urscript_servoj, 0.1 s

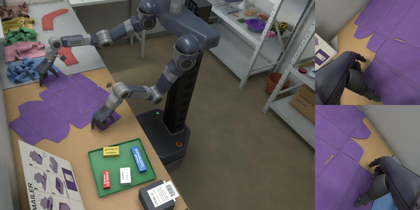R joints 20 64 -35 37 43 -65 -21, 712 -246 19, -7 -3 -100, 94 35 -7, 69, tips 15 -11 123, 15 104 124, 6 43 74, -10 40 66, -21 39 59. L joints -20 29 28 97 -8 -89 -11, 536 205 20, -7 0 -100, -100 0 7, 69, tips 15 10 124, 15 -104 124, 6 -43 74, -10 -40 66, -21 -39 60. Torso joints 531. Base. Camera 784 1055 1087, -39 -57 -72, -87 48 10
servoj([0.3413, 1.1256, -0.6168, 0.6517, 0.7477, -1.1295, -0.3698]) # right
rq_move(71) # right
set_thumb([0.015, -0.011, 0.123]) # right
set_index([0.015, 0.104, 0.124]) # right
set_middle([0.006, 0.043, 0.074]) # right
set_ring([-0.010, 0.040, 0.066]) # right
set_little([-0.021, 0.039, 0.059]) # right
servoj([-0.3507, 0.4986, 0.4911, 1.7006, -0.1456, -1.5604, -0.1968]) # left
rq_move(72) # left
set_thumb([0.015, 0.010, 0.124]) # left
set_index([0.015, -0.104, 0.124]) # left
set_middle([0.006, -0.043, 0.074]) # left
set_ring([-0.010, -0.040, 0.066]) # left
set_little([-0.021, -0.039, 0.060]) # left
set_torso([0.531])
set_base([0.000, 0.000, 0.0000])

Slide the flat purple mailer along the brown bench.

servoj([0.3378, 1.1176, -0.6153, 0.6394, 0.7465, -1.1130, -0.3778]) # right
servoj([-0.3531, 0.4835, 0.4931, 1.6936, -0.1401, -1.5400, -0.1924]) # left
set_ring([-0.010, -0.041, 0.066]) # left
set_little([-0.022, -0.039, 0.060]) # left
set_base([0.000, 0.000, -0.0001])
